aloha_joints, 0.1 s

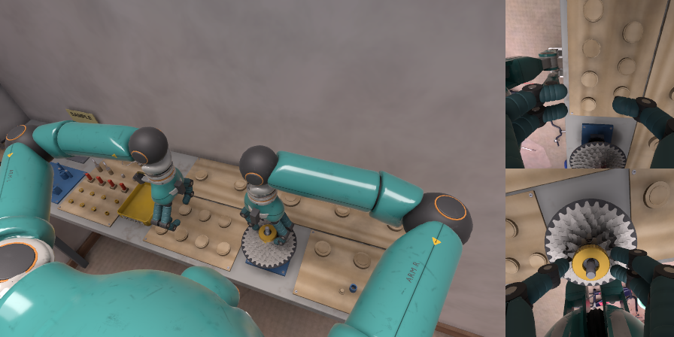R joints 86 42 -63 120 89 -97 -167, 339 -47 120, 0 1 -100, -14 -99 -1, 47, tips 0 -32 145, 12 31 146, -12 31 147. L joints 80 66 -57 135 -83 96 86, 309 172 140, -1 2 -100, 100 -1 -1, 45, tips 0 32 130, 12 -30 131, -12 -31 131. Torso joints 482. Base. Camera 13 -206 749, 59 31 -74, 36 -93 -10
[1.401, 1.151, -0.992, 2.349, -1.445, 1.679, 1.500, 0.36, 0.000, 0.032, 0.130, 0.012, -0.030, 0.131, -0.012, -0.031, 0.131, 1.500, 0.731, -1.099, 2.092, 1.561, -1.694, -2.916, 0.37, 0.000, -0.032, 0.145, 0.012, 0.031, 0.146, -0.012, 0.031, 0.147, 0.482, 0.000, 0.000, 0.000]

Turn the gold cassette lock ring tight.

[1.401, 1.151, -0.992, 2.349, -1.445, 1.679, 1.500, 0.36, 0.000, 0.033, 0.130, 0.012, -0.031, 0.131, -0.012, -0.031, 0.131, 1.500, 0.731, -1.099, 2.093, 1.561, -1.694, -2.912, 0.33, 0.000, -0.028, 0.145, 0.012, 0.027, 0.146, -0.012, 0.027, 0.147, 0.482, 0.000, 0.000, 0.000]
